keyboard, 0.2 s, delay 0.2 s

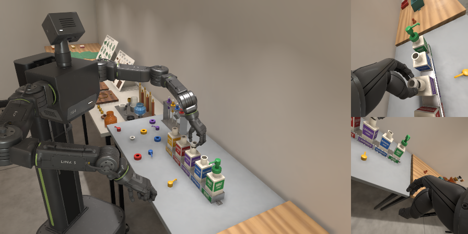R -91 664 680, 0 100 0, 99 0 12, 44, tips 12 11 105, 20 68 105, 5 68 105, -8 33 55, -18 32 50. L 113 655 1037, -16 98 10, -84 -19 51, 25, tips 12 -21 104, 20 -57 105, 5 -59 105, -8 -35 52, -18 -33 48. Base. Camera 829, 2 45 89, 100 -4 0

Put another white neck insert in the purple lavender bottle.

L> a1 f3 s1 x15
